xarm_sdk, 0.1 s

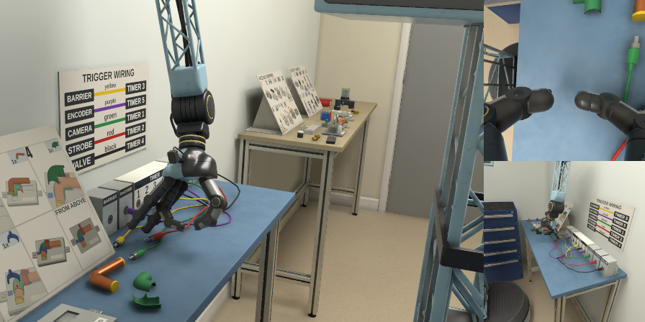R 450 -52 920, -20 47 -86, 97 -3 -24, 23, tips 0 -24 157, 30 125 156, 0 22 160, -30 125 157. Camera 48 921 1350, 28 -93 -25, -95 -30 6
arm.set_servo_cartesian([450.0, -51.9, 919.8, -164.3, -26.9, 80.9])
arm.set_gripper_position(127)
arm.move_thumb(0.0, -24.1, 157.3)
arm.move_index(30.3, 125.1, 156.4)
arm.move_middle(0.0, 21.9, 160.1)
arm.move_ring(-30.3, 125.1, 156.6)

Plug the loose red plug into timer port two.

arm.set_servo_cartesian([436.5, -50.2, 913.6, -164.3, -26.9, 81.0])
arm.set_gripper_position(126)
arm.move_thumb(0.0, -24.3, 157.4)
arm.move_index(30.3, 125.6, 155.9)
arm.move_middle(0.0, 22.5, 159.8)
arm.move_ring(-30.3, 125.2, 156.4)
